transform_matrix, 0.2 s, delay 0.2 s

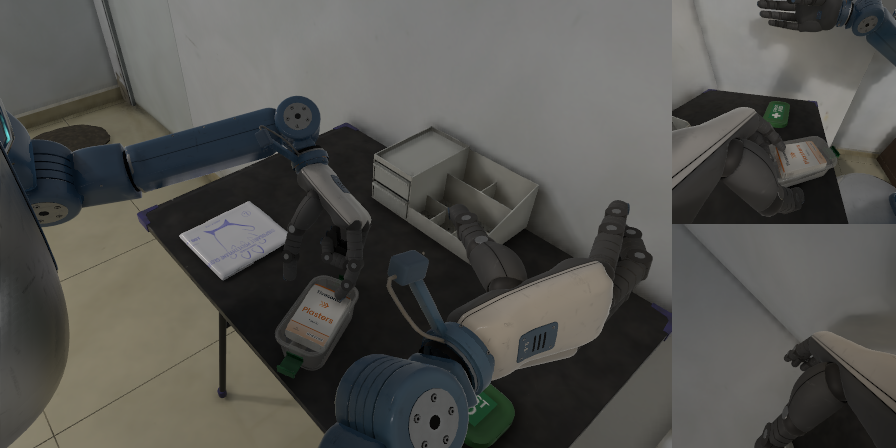R 602 -230 1084, 78 62 -9, 62 -77 12, 136, tips 21 -15 175, 30 148 177, 6 149 178, -18 150 173, -40 147 146. L 524 66 800, -57 -24 -79, -39 92 0, 49, tips 21 -17 177, 22 -114 178, 9 -62 105, -14 -57 94, -31 -55 84. Camera 153 -425 1454, 49 58 -65, 76 -64 0
right matrix: -0.009 0.624 0.782 0.602 0.153 -0.772 0.617 -0.230 0.988 0.125 -0.088 1.084; gripper: 0.136; thumb: 0.021 -0.015 0.175; index: 0.030 0.148 0.177; middle: 0.006 0.149 0.178; ring: -0.018 0.150 0.173; little: -0.040 0.147 0.146
left matrix: -0.724 -0.390 -0.568 0.524 -0.308 0.921 -0.239 0.066 0.617 0.002 -0.787 0.800; gripper: 0.049; thumb: 0.021 -0.017 0.177; index: 0.022 -0.114 0.178; middle: 0.009 -0.062 0.105; ring: -0.014 -0.057 0.094; little: -0.031 -0.055 0.084

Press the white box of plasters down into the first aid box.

right matrix: -0.009 0.623 0.782 0.603 0.152 -0.772 0.617 -0.230 0.988 0.124 -0.088 1.084
left matrix: -0.723 -0.392 -0.569 0.521 -0.315 0.920 -0.233 0.067 0.615 0.010 -0.789 0.787; index: 0.020 -0.114 0.178; middle: 0.009 -0.062 0.104; ring: -0.014 -0.057 0.093; little: -0.030 -0.055 0.084
